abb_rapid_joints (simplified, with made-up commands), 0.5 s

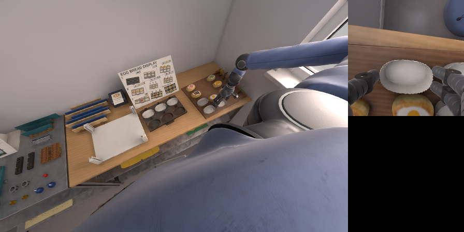R joints 77 91 -112 111 -57 -12 16, 424 -675 50, 0 0 -100, 0 100 0, 92, tips 0 -59 177, 15 56 178, -15 56 178. Torso joints 910. Base. Head -31 60. Camera 111 -45 858, 43 -25 -87, -51 -86 0
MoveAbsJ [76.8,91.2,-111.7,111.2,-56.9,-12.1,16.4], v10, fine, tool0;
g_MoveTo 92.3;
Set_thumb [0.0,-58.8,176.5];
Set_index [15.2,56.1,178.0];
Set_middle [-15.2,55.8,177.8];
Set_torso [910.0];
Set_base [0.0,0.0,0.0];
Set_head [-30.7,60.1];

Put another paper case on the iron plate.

MoveAbsJ [77.7,89.4,-107.4,118.5,-63.6,-14.2,25.8], v200, fine, tool0;
g_MoveTo 77.4;
Set_thumb [0.0,-56.0,176.6];
Set_index [15.2,53.3,178.0];
Set_middle [-15.2,53.2,177.9];
Set_base [0.0,0.1,0.0];
